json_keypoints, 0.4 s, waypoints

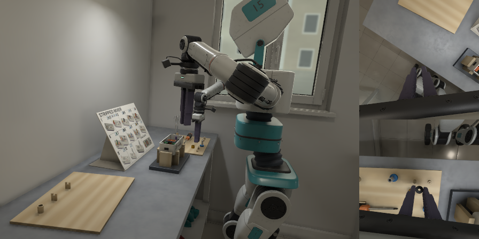R 347 -291 73, 0 0 -100, 14 99 0, 21. L 317 319 308, 1 0 -100, 65 -76 0, 15. Base. Camera 167 1175 486, 19 -96 -20, -98 -21 6
{"right": {"points": [346.6, -291.3, 193.1, 344.3, -311.2, 73.1, 349.9, -270.8, 73.2]}, "left": {"points": [316.4, 319.1, 428.0, 328.6, 306.1, 308.1, 305.9, 332.7, 308.0]}, "base": [0.0, 0.0, 0.000]}

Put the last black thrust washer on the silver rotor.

{"right": {"points": [421.2, -174.8, 270.8, 419.7, -185.6, 150.8, 423.0, -164.5, 150.8]}, "left": {"points": [316.8, 319.5, 427.7, 329.0, 306.5, 307.8, 306.2, 333.0, 307.7]}}
